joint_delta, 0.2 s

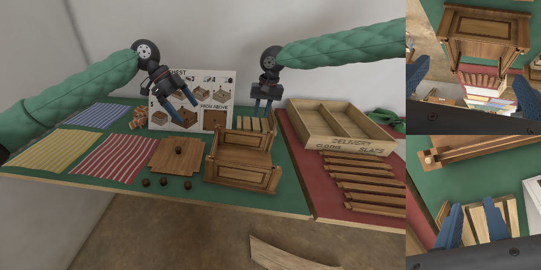R joints -48 129 45 110 110 -73 65, 725 -327 153, 0 0 -100, 33 94 0, 28. L joints 80 34 -64 108 115 -83 -44, 660 -25 224, -31 -55 -78, 88 -48 0, 110. Torso joints 529. Camera 149 -13 503, 79 -10 -60, -13 -99 0

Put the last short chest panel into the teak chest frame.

R490495492451498495442500
